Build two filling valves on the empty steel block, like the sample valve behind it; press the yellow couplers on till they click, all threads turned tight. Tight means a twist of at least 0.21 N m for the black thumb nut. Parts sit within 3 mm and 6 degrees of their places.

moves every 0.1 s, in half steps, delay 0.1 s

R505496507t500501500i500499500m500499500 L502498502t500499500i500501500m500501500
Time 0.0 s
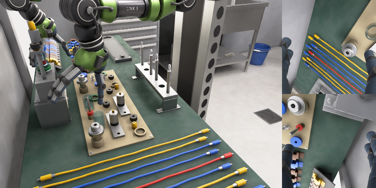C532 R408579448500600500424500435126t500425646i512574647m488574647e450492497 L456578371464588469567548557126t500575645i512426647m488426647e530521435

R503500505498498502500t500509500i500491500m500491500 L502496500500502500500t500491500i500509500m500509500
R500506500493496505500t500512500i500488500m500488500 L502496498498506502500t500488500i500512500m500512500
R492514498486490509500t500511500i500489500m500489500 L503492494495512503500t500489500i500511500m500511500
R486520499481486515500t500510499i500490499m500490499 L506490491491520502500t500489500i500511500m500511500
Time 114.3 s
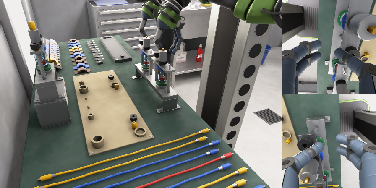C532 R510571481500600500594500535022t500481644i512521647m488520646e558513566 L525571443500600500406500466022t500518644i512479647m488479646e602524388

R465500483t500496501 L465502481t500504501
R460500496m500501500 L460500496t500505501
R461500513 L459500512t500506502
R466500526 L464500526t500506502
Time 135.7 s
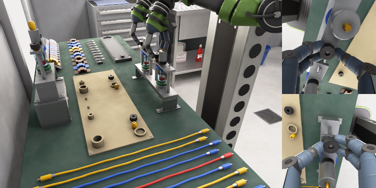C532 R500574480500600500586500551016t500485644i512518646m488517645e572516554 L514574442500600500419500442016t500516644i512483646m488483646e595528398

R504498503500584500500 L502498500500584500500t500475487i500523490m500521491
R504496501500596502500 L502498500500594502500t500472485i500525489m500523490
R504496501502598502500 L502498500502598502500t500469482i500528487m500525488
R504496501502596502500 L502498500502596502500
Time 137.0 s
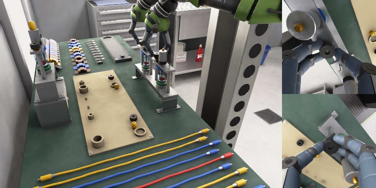C532 R499574481500600500595500468016t500484644i512516646m488518646e557522551 L514574443500600500403500524016t500516644i512481647m488485646e606525397

Rt500498500i500503500m500503500 L501494494t500503500i500498500m500497500
R501488494t500498500i500504500m500503500 L501490494t500503500i500497500m500496500
R501482496t500495500i500505500m500504500 L501484496t500505500i500496500m500495500
R500468502t500494500i500505500 L500466498500498500500t500505501m500494500
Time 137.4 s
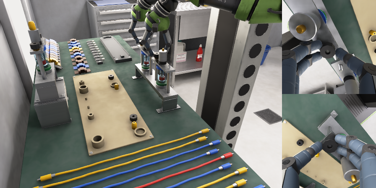C532 R500573481500600500594500467024t500480645i512520646m488521646e556522550 L514573442500600500403500525024t500521645i512479647m488481646e606525397

R496454507500498500500 L500448500m500496500
R475458524500492500500t500498500i500502500 L496422499500494500500
R449476541500484500500 L488404498500490500500i500500499
R423510548502476500500 L470394488500484500500
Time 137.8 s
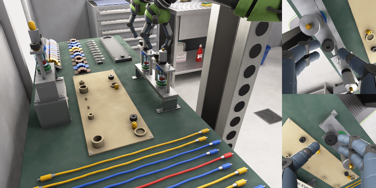C532 R497566482500600500595500469033t500474645i512524646m488524646e561522548 L513562442500600501403500523032t500525646i512475647m488476646e604526398

R408542541500470500500 L448400475498480500500
R404570524500466502500 L427438455498476500500
R405588506500462502500 L414488438500474500500
R413596485500460502500 L421540427500472498500
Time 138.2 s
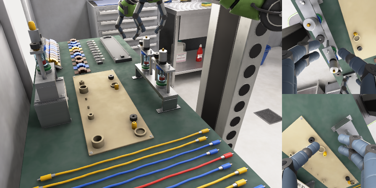C532 R482573489501600500599499487033t500474645i512524646m488524646e567524536 L504547437500600500401500511032t500525646i512476646m488476646e592529407

R422600470500460502500 L433572424500470500500
R433600458500462502500 L452592423498470500500
R445600450500464502500 L464602424498470502500
R457594451500470502500 L476608426498470502500
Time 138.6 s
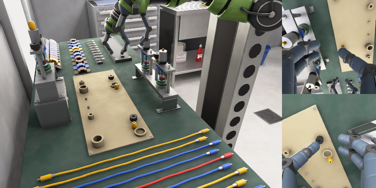C532 R469589485501600501600499509033t500474645i512524646m488524646e561527529 L493558425501600501400501495032t500525646i512476646m488476646e590530410

R468584455500476502500 L485610430500470502500
R480568468498484502500 L493614431500472502500
R490552480498490502500 L499614433500472502500
R498530491 L505614434498474502500
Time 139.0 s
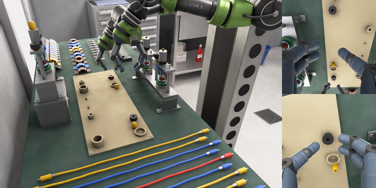C532 R462605477500600501597500524033t500474645i512524646m488524646e551529523 L489577411501600501403501477032t500525646i512476646m488476646e591530412

R502514498 L510612437498476502500
L513604445498482502500
L515592456500486500500
R502498500 L512574472500490500500
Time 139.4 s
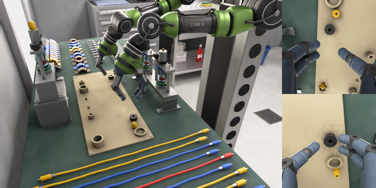C532 R462609476500600500596500526033t500474645i512524646m488524646e550530523 L489597400500600500407500462032t500525646i512476646m488476646e591530414

L507554483500492502500
L504532493498496502500
hold
hold
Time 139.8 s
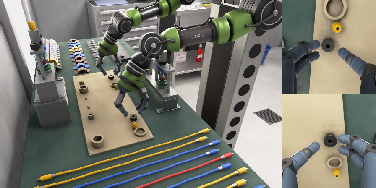C532 R461609476500600500596500526033t500474645i512524646m488524646e550530523 L491609396500600500410500457032t500525646i512476646m488476646e589530414

hold
hold
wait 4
R502512500 L504510501
R504524501 L504522501
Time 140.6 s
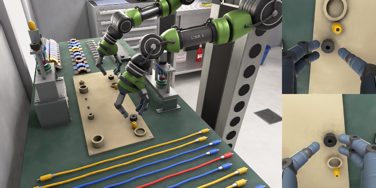C532 R462609476500600500596500526033t500474645i512524646m488524646e550530523 L491609396500600500409500457032t500525646i512476646m488476646e589530414

R504530501 L504530501
R502528500t500503500i500496500m500497500 L504530501t500495500i500504500m500503500
R500520500t500504500m500496500 L502520502m500504500
R500510500t500504500i500496500 L502510502t500495500i500504500m500504500
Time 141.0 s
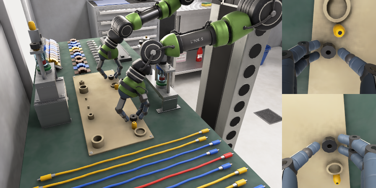C532 R462614476500600500596500526030t500476645i512523646m488523646e549530522 L491614396500600500410500457029t500523646i512477646m488477646e588530414

Rt500504500i500496500m500496500 Lt500495500i500504500m500504500
Rt500504500i500496500m500496500 L504500501t500495500i500504500m500504500
Rt500504500i500496500 Lt500497500i500504500m500504500
Rt500499500i500496500m500501500 Lt500498499i500501500m500501500
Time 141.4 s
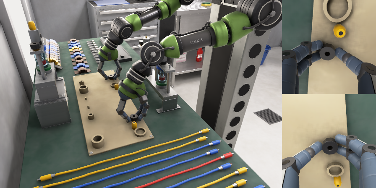C532 R462615476500600500596500526022t500480645i512519646m488519646e549530522 L491615396500600500409500457021t500519646i512481647m488480647e588530414

R502500500t500502500i500499500m500499500 Lt500495498i500503499m500503499
Rt500505498i500497499m500496499 Lt500491496i500505498m500505498
Rt500507498 Li500506498m500506498
R502490500t500504498i500498499m500497499 L502492500t500491497i500506498m500507498
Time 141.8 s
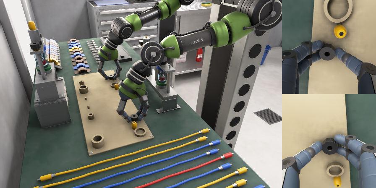C532 R462615476500600500596500526021t500481645i512518647m488519646e549530522 L491615396500600500410500457019t500517645i512481646m488481646e588530414

R502474498t500504499i500497499 L502476500
R509454487500498500500t500505499i500496499m500496499 L506452503
R516434472 L513428509500502500500
R525420456m500495499 L524410515
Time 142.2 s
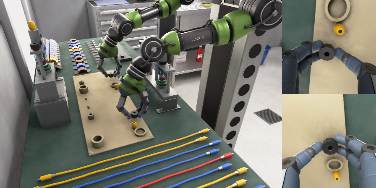C532 R462610474500600500596500527020t500481645i512518647m488519646e549530523 L492610396500600500409500457019t500517645i512481646m488480647e589530414

R536410444500498500500t500505498i500495498 L535398521500504500500
R545408437500496500500t500506498 L544394527500504500500
R555410437500494500500i500494498m500494498 L551396532500506500500
R563412441t500507498 L558400538500506498500
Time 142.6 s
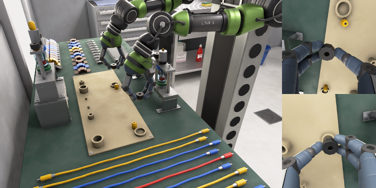C532 R469594464499600500596501529020t500481645i512518646m488519647e550529526 L498592400500600500409500460019t500517645i512481646m488480647e598528414

R572416447500496498500t500508497m500493498 L563404541500506498500
R578418454500496498500 L569410544502506498500
R587422462500494498500i500494498 L573414545
R593426473 L574426547500504500500
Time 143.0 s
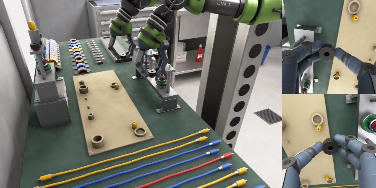C532 R483577454499600501595500532019t500482645i512518646m488519647e548529531 L510573408500600500407500463019t500517645i512481646m488480647e613524411

R601432483498496500500 L574440547500504500500
R602444498498496500500 L563466541
R600458509500496498500 L546494527
R583480514 L525512517
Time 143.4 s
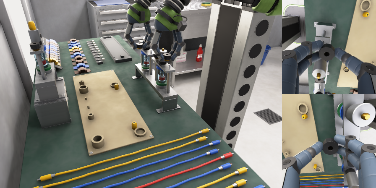C532 R501566453499600500594501534019t500482645i512518646m488519647e546527539 L522565416499600500406500465019t500517645i512481646m488480647e622519401

R558502514
R533514510
Rt500504499i500496499m500495498
hold
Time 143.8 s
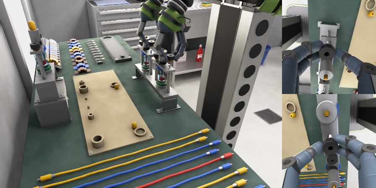C532 R509567455500600500594500534019t500482645i512518646m488519647e544526543 L523567417500600500406500465019t500517645i512481646m488480647e622518400

hold
Lt500493498i500507497m500508497
hold
hold
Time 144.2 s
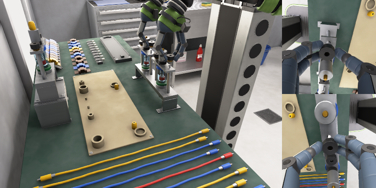C532 R509567455500600501594500534020t500481645i512518646m488518646e544526543 L523567417500600500406500465019t500517645i512482646m488481646e622518400

hold
L500502502
hold
hold
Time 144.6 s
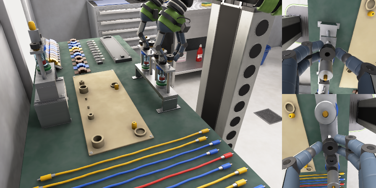C532 R509567455500600501594500534020t500481645i512518646m488518646e544526543 L523567417500600500406500465019t500518645i512482646m488481646e622518400

hold
R500506502 L500504498
R500512502 L498512498
R500520502 L500518498i500505499m500507498
R500524500 L500522500
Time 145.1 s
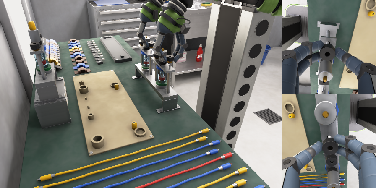C532 R509568455500600501594500535020t500481645i512518646m488518646e544526544 L523568416500600500406500465019t500518645i512482646m488481646e622518400

R500526500 L502524500
R500524500 L500524500
R500516500 L502518500
L500508500
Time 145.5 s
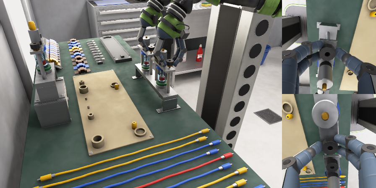C532 R509573455500600501594500535020t500481645i512518646m488518646e544526544 L523572416500600500406500465019t500518645i512482646m488481646e623518400

hold
Rt500506498i500495498m500495499
R500502500t500507498i500494498m500494499
Rt500506498i500495499m500495499 Lt500495498m500506498
Rt500502500i500499500m500498500 Lt500498500i500502500m500502500
R500500500t500499500i500501500m500501500 L500498500t500501500i500499500m500499500
Rt500498500i500502500m500502500 L500496500t500502500i500498500m500498500
R500498500t500497500i500503500m500503500 L500496500t500503500i500497500m500497500
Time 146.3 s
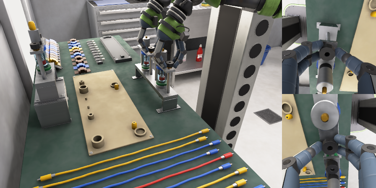C532 R509573455500600500594500534022t500480645i512518646m488519646e545526544 L523573416500600500406500465021t500518646i512481647m488479647e623518400

R504492501t500498500i500502500 L504492501
R507486505 L509490506
R509488518t500499500i500501500 L511492518t500502500m500501500
R510494533i500501500 L510496533t500502500
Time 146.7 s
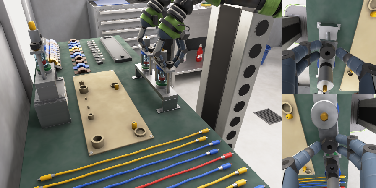C532 R509572455500600500594500535026t500478645i512520646m488521646e544526545 L523572417500600500406500465026t500521646i512478647m488477647e623518400

R517498538 L517498538
R526500536 L526498536
R537500521t500503499 L537498521t500498499
R544500507t500504499 L543500508
